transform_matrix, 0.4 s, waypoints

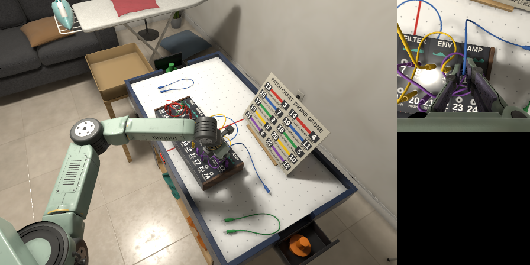R 823 -29 839, 38 -6 -92, -17 -99 -1, 11. Base. Camera 348 -314 1660, 47 41 -78, 66 -75 0
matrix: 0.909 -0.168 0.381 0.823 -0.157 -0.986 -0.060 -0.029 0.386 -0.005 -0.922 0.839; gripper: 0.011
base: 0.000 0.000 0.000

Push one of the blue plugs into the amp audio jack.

matrix: 0.913 -0.169 0.370 0.822 -0.158 -0.986 -0.060 -0.029 0.375 -0.004 -0.927 0.837; gripper: 0.026
